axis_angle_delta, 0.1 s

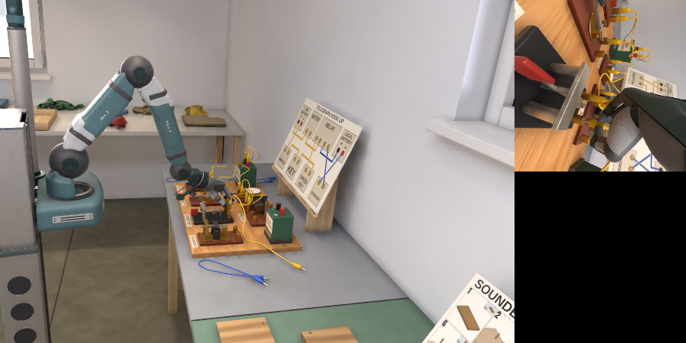R 595 -18 81, 56 -53 -63, 69 73 -1, 0, tips 16 36 107, 18 56 110, 7 45 63. Base. Camera 38 -1443 755, 39 86 -33, 92 -39 7

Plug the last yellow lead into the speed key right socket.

position: -0.2 -0.2 0.7; rotation: -0.92 0.29 0.25 0.8; thumb: 0.5 2.6 -1.9; index: 0.6 -2.5 -2.0; middle: 0.0 0.0 0.0
base: 0.0 0.0 0.0
